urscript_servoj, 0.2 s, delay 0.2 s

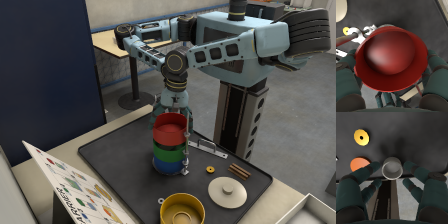R joints 85 41 -105 134 -105 80 10, 298 -96 54, 0 0 -100, -8 -100 0, 40, tips 19 -28 131, 19 28 131, -19 29 131, -19 -28 131. L joints 122 26 -120 105 -70 65 25, 459 66 174, 10 -5 -99, 71 -70 11, 112, tips 19 65 130, 19 -65 130, -19 -64 131, -19 65 131. Torso joints 674. Base. Camera 891 513 629, -57 -61 -55, -73 69 0
servoj([1.4846, 0.7158, -1.8248, 2.3422, -1.8398, 1.3966, 0.1710]) # right
rq_move(163) # right
set_thumb([0.019, -0.028, 0.131]) # right
set_index([0.019, 0.028, 0.131]) # right
set_middle([-0.019, 0.029, 0.131]) # right
set_ring([-0.019, -0.028, 0.131]) # right
servoj([2.1273, 0.4502, -2.0927, 1.8335, -1.2189, 1.1405, 0.4293]) # left
rq_move(0) # left
set_thumb([0.019, 0.065, 0.130]) # left
set_index([0.019, -0.065, 0.130]) # left
set_middle([-0.019, -0.064, 0.131]) # left
set_ring([-0.019, 0.065, 0.131]) # left
set_torso([0.674])
set_base([0.000, 0.000, 0.0000])

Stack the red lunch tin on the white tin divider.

rq_move(161) # right
set_index([0.019, 0.029, 0.131]) # right
set_middle([-0.019, 0.030, 0.131]) # right
set_ring([-0.019, -0.029, 0.131]) # right
servoj([2.0909, 0.4412, -2.1191, 1.8414, -1.2637, 1.0950, 0.4514]) # left
set_thumb([0.019, 0.069, 0.130]) # left
set_index([0.019, -0.069, 0.130]) # left
set_middle([-0.019, -0.068, 0.130]) # left
set_ring([-0.019, 0.069, 0.130]) # left
set_base([0.000, 0.000, 0.0001])
